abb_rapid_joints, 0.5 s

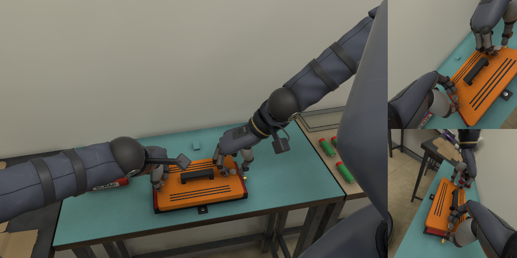R joints 126 25 -143 120 80 -11 35, 444 -43 50, -1 0 -100, 45 89 -1, 23, tips 15 28 124, 24 66 125, 7 66 125, -10 40 66, -21 39 60. L joints 106 52 -117 124 58 -47 58, 487 138 52, 0 0 -100, -87 49 0, 23, tips 15 -28 125, 24 -66 125, 7 -66 125, -10 -40 66, -22 -39 59. Torso joints 641. Base. Camera 19 194 608, 72 -24 -65, -36 -93 -6
T_ROB_R: MoveAbsJ [125.8,25.0,-142.7,120.0,79.5,-11.0,35.2], vmax, fine, tool0;
T_ROB_R: g_MoveTo 23.0;
T_ROB_R: Set_thumb [14.8,27.7,124.2];
T_ROB_R: Set_index [23.6,65.7,125.5];
T_ROB_R: Set_middle [6.7,65.7,125.4];
T_ROB_R: Set_ring [-9.7,40.2,66.0];
T_ROB_R: Set_little [-21.3,38.9,59.7];
T_ROB_L: MoveAbsJ [105.7,51.5,-117.5,123.8,57.6,-47.3,57.8], vmax, fine, tool0;
T_ROB_L: g_MoveTo 23.0;
T_ROB_L: Set_thumb [14.7,-27.8,124.5];
T_ROB_L: Set_index [23.8,-66.0,125.1];
T_ROB_L: Set_middle [6.8,-65.6,125.2];
T_ROB_L: Set_ring [-9.7,-39.9,66.1];
T_ROB_L: Set_little [-21.5,-39.4,59.4];
Set_torso [641.0];
Set_base [0.0,0.0,0.0];

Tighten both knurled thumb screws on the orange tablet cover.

T_ROB_R: MoveAbsJ [110.8,35.8,-124.0,113.3,110.8,-28.2,-19.1], vmax, fine, tool0;
T_ROB_R: g_MoveTo 22.8;
T_ROB_R: Set_thumb [15.6,27.8,124.2];
T_ROB_R: Set_index [23.6,65.8,125.5];
T_ROB_R: Set_middle [6.7,65.8,125.4];
T_ROB_R: Set_ring [-9.7,40.2,65.8];
T_ROB_R: Set_little [-20.6,38.8,59.6];
T_ROB_L: MoveAbsJ [101.0,48.8,-111.7,126.3,50.2,-62.9,79.4], vmax, fine, tool0;
T_ROB_L: g_MoveTo 23.4;
T_ROB_L: Set_thumb [15.2,-27.1,124.5];
T_ROB_L: Set_index [23.8,-66.1,125.1];
T_ROB_L: Set_middle [6.8,-64.8,125.3];
T_ROB_L: Set_little [-21.3,-38.7,58.7];
